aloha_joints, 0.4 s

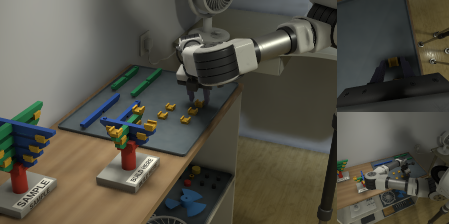R joints -37 86 108 124 93 57 28, 556 -235 32, -15 -35 -93, -93 38 0, 40. Torso joints 680. Base. Camera 647 1374 814, 0 -89 -46, -100 -1 1
[-0.651, 1.509, 1.887, 2.161, 1.615, 0.996, 0.486, 0.37, 0.680, 0.000, 0.000, 0.000]

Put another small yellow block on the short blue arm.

[-0.648, 1.496, 1.907, 2.152, 1.635, 0.985, 0.488, 0.37, 0.680, 0.000, 0.000, 0.000]
